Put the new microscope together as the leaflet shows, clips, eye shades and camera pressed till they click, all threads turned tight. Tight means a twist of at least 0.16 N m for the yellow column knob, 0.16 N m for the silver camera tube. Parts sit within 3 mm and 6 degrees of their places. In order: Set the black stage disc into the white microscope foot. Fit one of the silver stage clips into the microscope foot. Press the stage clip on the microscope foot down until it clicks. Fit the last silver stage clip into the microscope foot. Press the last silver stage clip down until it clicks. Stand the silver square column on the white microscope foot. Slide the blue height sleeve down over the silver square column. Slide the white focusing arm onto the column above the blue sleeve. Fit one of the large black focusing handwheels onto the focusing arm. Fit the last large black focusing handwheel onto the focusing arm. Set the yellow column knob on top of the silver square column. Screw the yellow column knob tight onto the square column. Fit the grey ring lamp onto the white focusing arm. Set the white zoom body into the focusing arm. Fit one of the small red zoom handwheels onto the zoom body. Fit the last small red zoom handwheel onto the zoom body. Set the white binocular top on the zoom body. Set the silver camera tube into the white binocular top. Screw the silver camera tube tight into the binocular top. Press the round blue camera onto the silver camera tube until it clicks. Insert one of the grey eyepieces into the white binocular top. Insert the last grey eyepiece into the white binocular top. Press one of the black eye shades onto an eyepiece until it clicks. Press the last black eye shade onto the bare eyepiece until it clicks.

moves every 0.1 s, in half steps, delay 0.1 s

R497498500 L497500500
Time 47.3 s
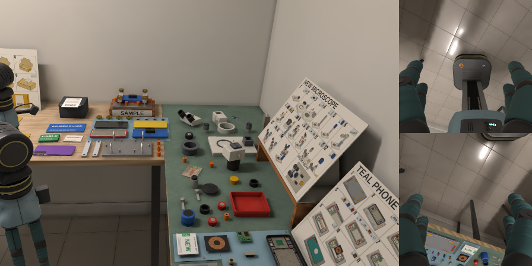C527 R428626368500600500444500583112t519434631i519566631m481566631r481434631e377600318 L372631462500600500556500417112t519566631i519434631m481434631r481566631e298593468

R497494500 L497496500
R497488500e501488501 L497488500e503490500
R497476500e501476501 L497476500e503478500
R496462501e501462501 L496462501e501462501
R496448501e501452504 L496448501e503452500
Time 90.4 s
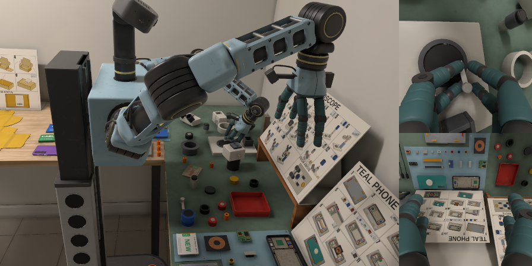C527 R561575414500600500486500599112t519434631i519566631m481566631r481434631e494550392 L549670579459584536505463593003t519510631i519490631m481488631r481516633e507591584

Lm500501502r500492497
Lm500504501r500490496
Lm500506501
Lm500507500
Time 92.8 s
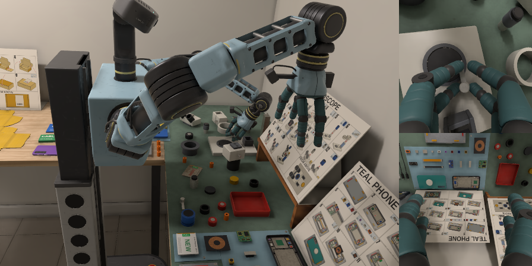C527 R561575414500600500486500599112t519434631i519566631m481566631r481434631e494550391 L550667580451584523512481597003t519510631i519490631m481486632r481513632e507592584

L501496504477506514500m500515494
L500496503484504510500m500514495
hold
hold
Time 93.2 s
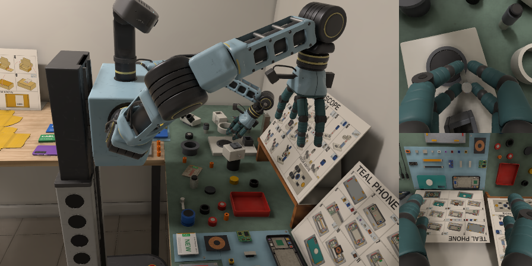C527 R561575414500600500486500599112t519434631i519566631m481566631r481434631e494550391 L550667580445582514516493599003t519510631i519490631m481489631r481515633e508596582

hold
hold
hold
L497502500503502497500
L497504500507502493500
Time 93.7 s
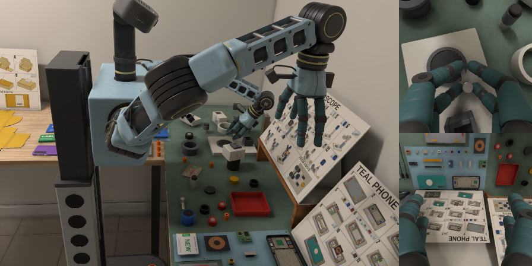C527 R561575414500600500486500599112t519434631i519566631m481566631r481434631e494550391 L550667580445582514516494599003t519510631i519490631m481490631r481516633e509596582

L496504499509502492500
L497506500
L497506500
L497508500
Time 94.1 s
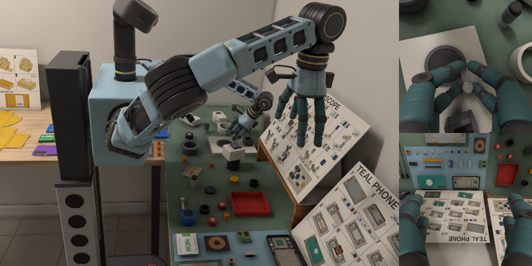C527 R561575414500600500486500599112t519434631i519566631m481566631r481434631e494550391 L551668580448584518517490598003t519510631i519490631m481490631r481516633e508595583

L497508500
L497508500
L497506500
L497506500
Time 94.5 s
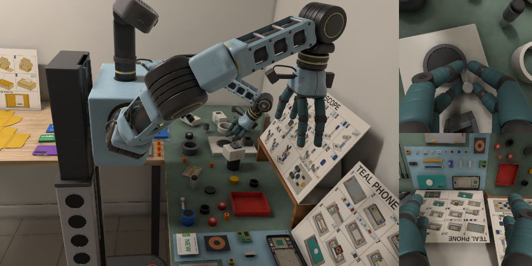C527 R561575414500600500486500599112t519434631i519566631m481566631r481434631e494550391 L550669580448584518517490598003t519510631i519490631m481490631r481516633e508596582

L497506500
L499506501
hold
hold
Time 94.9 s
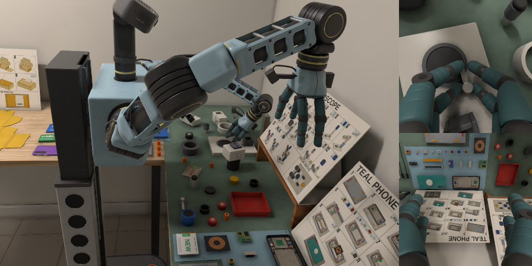C527 R561575414500600500486500599112t519434631i519566631m481566631r481434631e494550391 L551670580448584518517490598003t519510631i519490631m481490631r481516633e508596582

L497500500m500501500
Lm500501501
Lm500502501
L497500500m500504501
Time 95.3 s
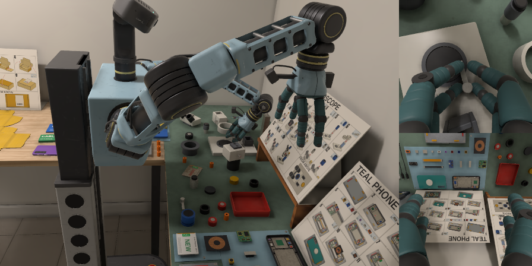C527 R561575414500600500486500599112t519434631i519566631m481566631r481434631e494550391 L551670580448584518517490598003t519510631i519490631m481489631r481515633e508596582

L497500500m500505500
Lm500506499
Lm500507497
hold
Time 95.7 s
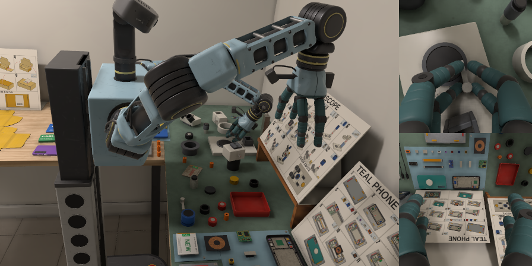C527 R561575414500600501486499599112t519434631i519566631m481566631r481434631e494550391 L551670580448584518517490598003t519510631i519490631m481489633r481515633e508596582

hold
Lm500501499r500492498
Lr500497499
Lt500501500i500499500m500499500r500501500
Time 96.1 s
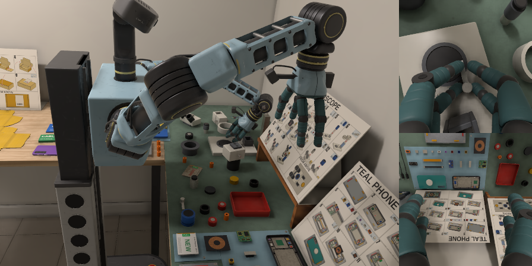C527 R561575414500600500486500599112t519434631i519566631m481566631r481434631e494550391 L551670580448584518517490598003t519510631i519490631m481489632r481516633e508596582

Lt500503500i500497500m500497501r500503500
Lt500506500i500494500m500495500r500505499
Lt500509500i500490500m500487500r500508498
Lt500508500m500486499r500505498
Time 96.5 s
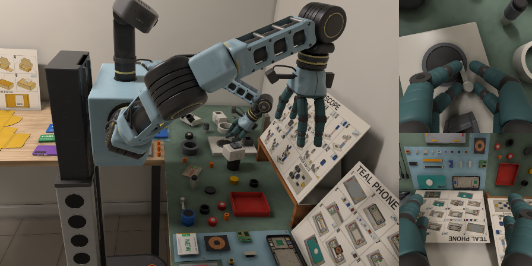C527 R561575414500600500486500599112t519434631i519566631m481566631r481434631e494550391 L551670580448584518517490598011t519514631i519487631m481488632r481519633e508596582

Lm500487499r500501499
Lm500490500
Lr500497500
L496498499
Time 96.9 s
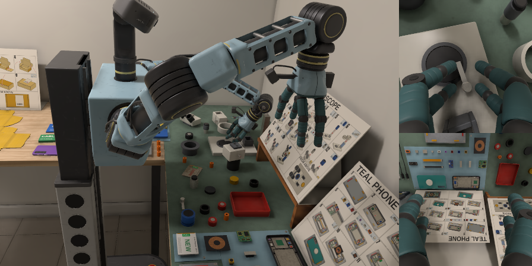C527 R561575414500600500486500599112t519434631i519566631m481566631r481434631e494550391 L551670580448584518517490598024t519520631i519480631m481479630r481521632e508596582

L494486500
L494474500
L496474501m500497502
L497482500m500504501
L499492501501500501500m500506500
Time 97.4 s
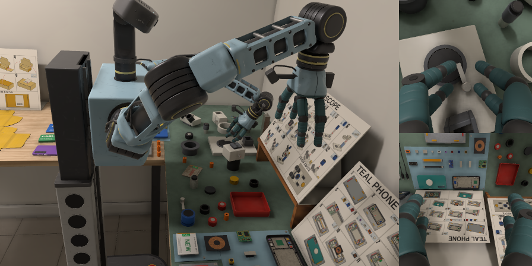C527 R561575414500600500486499599112t519434631i519566631m481566631r481434631e494550391 L550667580448584518517490598024t519520631i519480631m481474631r481520631e508595583

hold
hold
L497498500
L497502500
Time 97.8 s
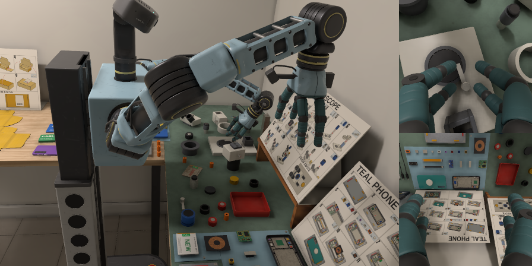C527 R561575414500600500486500599112t519434631i519566631m481566631r481434631e494550391 L551666580448583518517489598024t519520631i519480631m481479631r481520631e508594583

L496510501
L496518504
L496518504
L496514504
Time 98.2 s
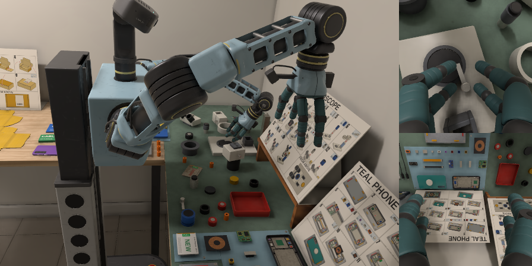C527 R561575414500600500486500599112t519434631i519566631m481566631r481434631e494550391 L550668581448583518517489598024t519520631i519480631m481479631r481520631e508595583

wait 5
L497500500
hold
hold
Lt500489500i500508500m500503500r500492500
Lm500506501
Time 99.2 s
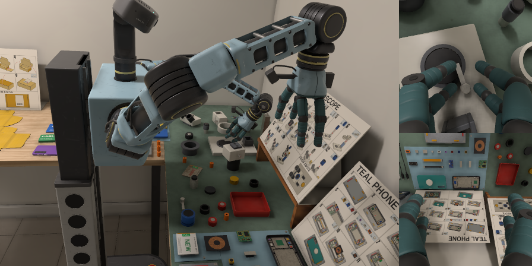C527 R561575414500600500486500599112t519434631i519566631m481566631r481434631e494550391 L550670581448583518517489598024t519520631i519480631m481480631r481520631e508596583

Li500508500r500491500
Li500506500r500494500
Lm500502501r500492499
Lm500502501r500489498
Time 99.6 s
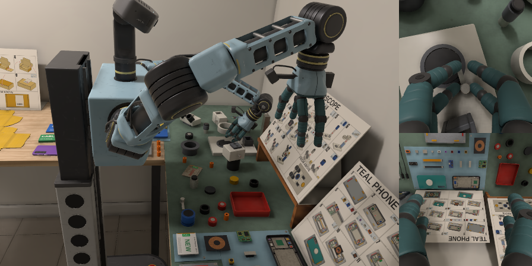C527 R561575414500600500486500599112t519434631i519566631m481566631r481434631e494550391 L550670581448583518517489598006t519510631i519488631m481485632r481513632e508596583

Lm500503501r500487496
Lm500504500r500485494
Lr500487494
hold
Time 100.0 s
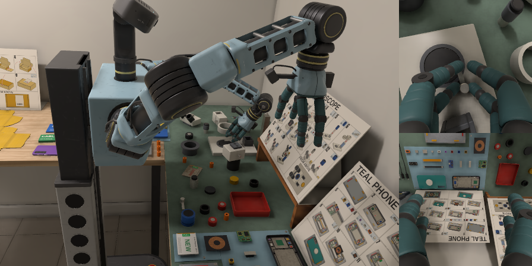C527 R561575415500600500486500599112t519434631i519566631m481566631r481434631e494550391 L550670581448583518517489598003t519510631i519490631m481485633r481511633e508596583

Lr500488495
Lr500489495
hold
Lr500490495
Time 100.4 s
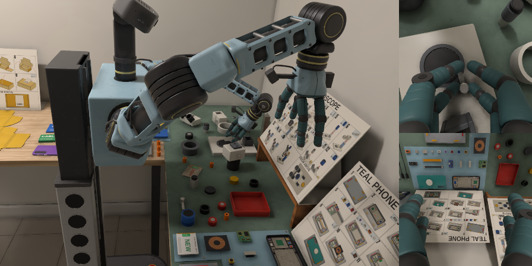C527 R561575415500600500486500599112t519434631i519566631m481566631r481434631e494550391 L550670581448583518517489598003t519510631i519490631m481484633r481511632e508596583

L496500499500502500500
hold
L496500499500504500500
hold
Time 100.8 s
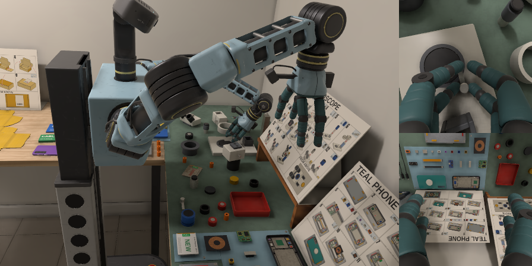C527 R561575414500600500486500599112t519434631i519566631m481566631r481434631e494550391 L550670581448583519517489598003t519510631i519490631m481485633r481511632e508596583

hold
hold
Lm500502500r500499500
L496498499m500501500r500501500
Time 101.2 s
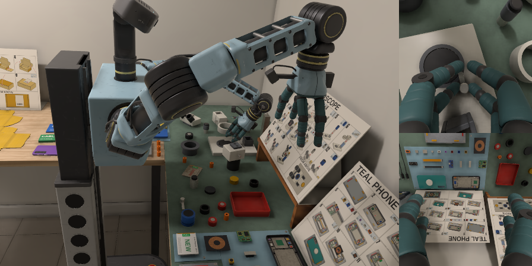C527 R561575414500600500486500599112t519434631i519566631m481566631r481434631e494550391 L550669581448583519518489598003t519510631i519490631m481485633r481511632e508596583

L496488499t500502500i500498500m500498500r500502500
L496476499t500505500i500495500m500495500r500503500
L497476500t500511500i500489500m500490499r500509499
Lt500509500m500494498r500508499
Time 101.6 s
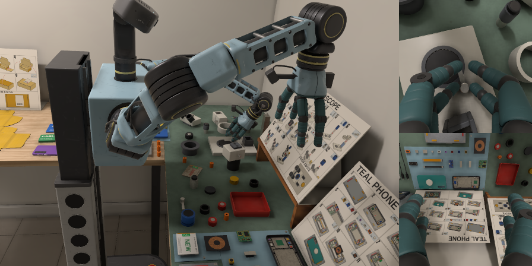C527 R561575414500600500486499599112t519434631i519566631m481566631r481434631e494550391 L550668581448583519518489598009t519512631i519488631m481482633r481514632e508595583

L497492500m500497498r500505499
Li500497500m500501499
Lm500502499
hold
Lt500495500i500506500m500506500r500495500
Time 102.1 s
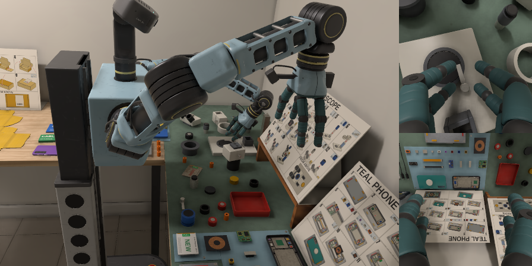C527 R561575414500600500486500599112t519434631i519566631m481566631r481434631e494550391 L550666581448583519518489598024t519520631i519480631m481479632r481521631e507594583

L499500501m500506500
Lt500495500i500506500r500495500
Lt500495500i500506500m500506500r500495500
Lt500495500i500506500m500506500r500495500
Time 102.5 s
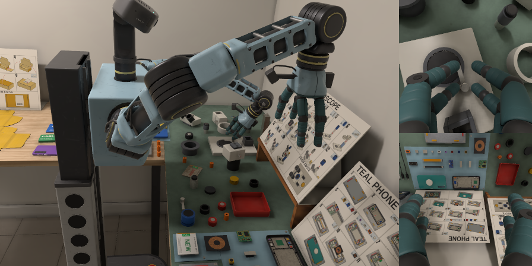C527 R561575414500600500486500599112t519434631i519566631m481566631r481434631e494550391 L550666581448583519518489598014t519515631i519485631m481484631r481516631e507594583

Lt500495500i500506500m500506500r500495500
Lt500495500i500506500m500506500r500495500
Lt500495500i500506500m500506500r500495500
L497502500t500495500i500505500m500506500r500495500
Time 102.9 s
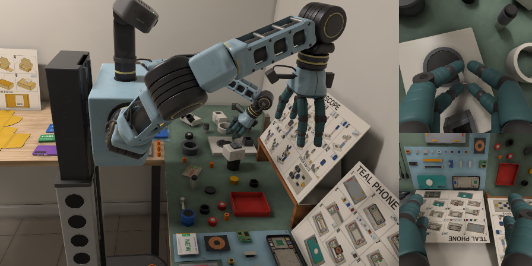C527 R561575414500600500486500599112t519434631i519566631m481566631r481434631e494550391 L550666581448583519518489598001t519509631i519492632m481491632r481511631e507594583

L497508500t500496500r500495500
L499514501t500497499i500505498m500505498r500496499
L499518501t500496498i500507497m500506497r500495498
L499518504
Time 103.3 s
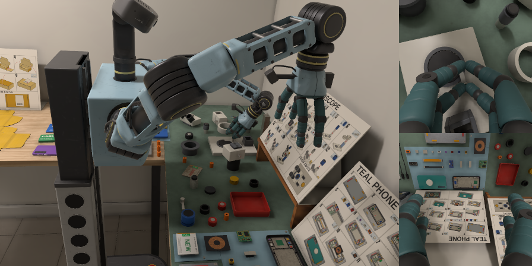C527 R561575414500600501486499599112t519434631i519566631m481566631r481434631e494550391 L550667580448583519518489598000t519506632i519493632m481494631r481508632e508594583

Lm500505498r500495497
hold
hold
L500516506t500498499i500506497
hold
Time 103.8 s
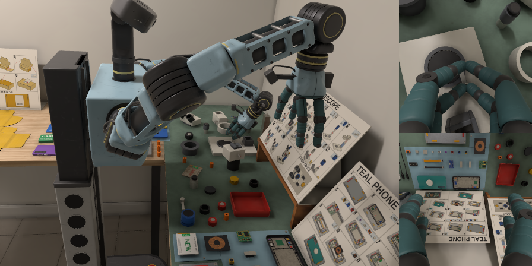C527 R561575414500600501486499599112t519434631i519566631m481566631r481434631e494550392 L550667580449584519518489598000t519507631i519494632m481495630r481509631e508595583

Lt500498498
L500516506i500505497
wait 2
Lr500494498
Li500504498
hold
Lt500498499
L500512506i500504498m500504499
L497484506t500503500i500499499m500499500r500499499
L490454501499502501500t500511501i500489500m500490501r500507500
L473436484489514503500t500516501i500483501m500484501r500513500
